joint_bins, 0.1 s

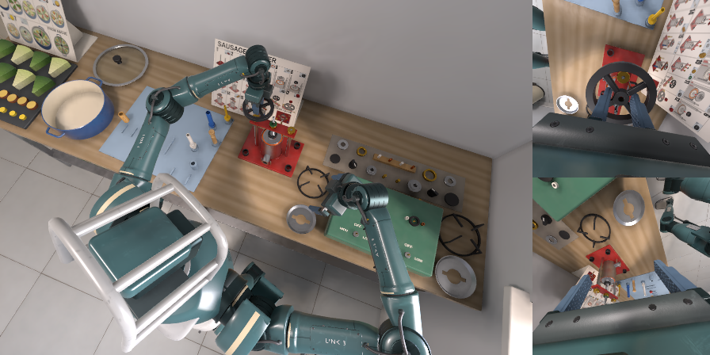R joints 127 56 -111 107 -56 72 -44, 441 -186 325, 10 41 -91, -100 2 -10, 110. L joints 100 24 -80 61 -89 107 -36, 574 174 311, -1 0 -100, 96 28 -1, 33. Torso joints 445. Base. Camera 137 -178 1081, 29 20 -93, 61 -80 2

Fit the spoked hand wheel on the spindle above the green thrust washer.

128 128 128 128 128 128 128 255 129 118 127 116 127 127 127 0 128 128 128 128
